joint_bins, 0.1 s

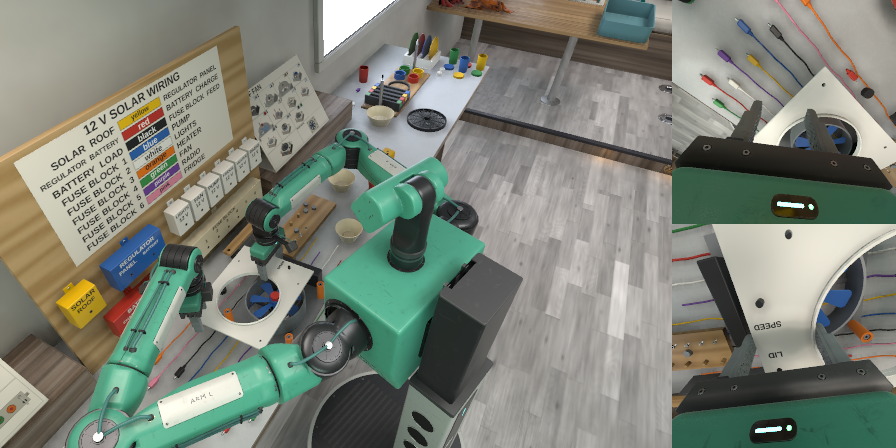R joints 95 9 -91 106 95 -90 -101, 445 78 148, 0 -2 -100, -30 95 -2, 75. L joints 115 74 -102 131 103 -95 -74, 408 337 208, 0 0 -100, 76 -65 -1, 56. Torso joints 591. Base. Camera -267 577 1160, 48 -52 -70, -73 -68 1

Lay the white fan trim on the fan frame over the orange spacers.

127 127 127 128 127 129 128 151 128 128 128 128 128 128 128 131 128 128 128 128
